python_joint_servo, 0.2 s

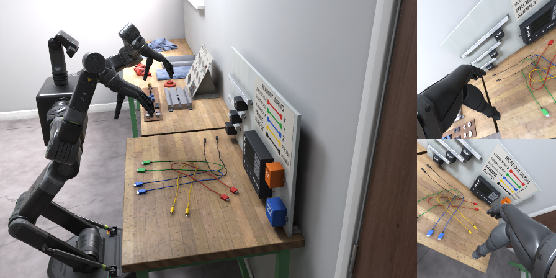R joints 104 83 -39 99 91 -115 15, 312 -479 387, 0 0 -100, 100 0 0, 96, tips 15 -12 123, 21 106 124, 4 106 125, -13 107 122, -28 104 102. L joints 114 1 -61 82 70 -115 73, 432 -64 385, 0 0 -100, -100 0 0, 96, tips 15 12 123, 21 -106 124, 4 -106 125, -13 -107 122, -28 -104 102. Torso joints 292. Base. Camera 334 -1772 908, 16 88 -44, 98 -20 -3
right.servo_j([1.808, 1.451, -0.687, 1.732, 1.589, -2.011, 0.262])
right.gripper.move(0.096)
right.move_thumb(0.015, -0.012, 0.123)
right.move_index(0.021, 0.106, 0.124)
right.move_middle(0.004, 0.106, 0.125)
right.move_ring(-0.013, 0.107, 0.122)
right.move_little(-0.028, 0.104, 0.102)
left.servo_j([1.998, 0.009, -1.068, 1.433, 1.213, -2.009, 1.278])
left.gripper.move(0.096)
left.move_thumb(0.015, 0.012, 0.123)
left.move_index(0.021, -0.106, 0.124)
left.move_middle(0.004, -0.106, 0.125)
left.move_ring(-0.013, -0.107, 0.122)
left.move_little(-0.028, -0.104, 0.102)
torso.move(0.292)
base.move(0.000, 0.000, 0.000)

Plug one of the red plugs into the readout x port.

right.servo_j([1.807, 1.452, -0.687, 1.732, 1.591, -2.010, 0.262])
left.servo_j([1.999, 0.008, -1.068, 1.433, 1.213, -2.010, 1.278])
base.move(0.003, -0.041, -0.007)
